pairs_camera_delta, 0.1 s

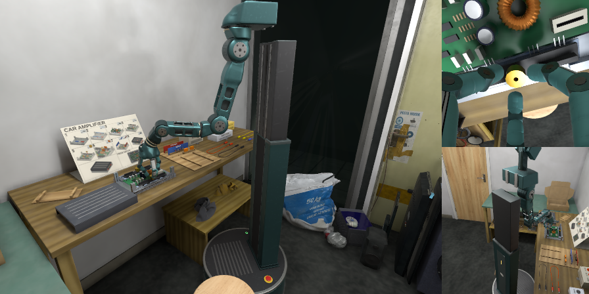R -340 132 1135, 0 93 36, 100 -1 2, 31, tips 0 -24 153, 21 12 152, -21 12 153. Base. Camera 1422, 0 -94 -35

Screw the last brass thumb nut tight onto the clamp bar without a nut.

position x=+1 y=+5 z=+2 rotation rx=+0.1 ry=+0.0 rz=+0.0 thumb thumb_x=+0 thumb_y=+0 thumb_z=+0 index index_x=+0 index_y=+0 index_z=+0 middle middle_x=+0 middle_y=+0 middle_z=+0 | base forward=+0 left=+0 turn_left=+0.0
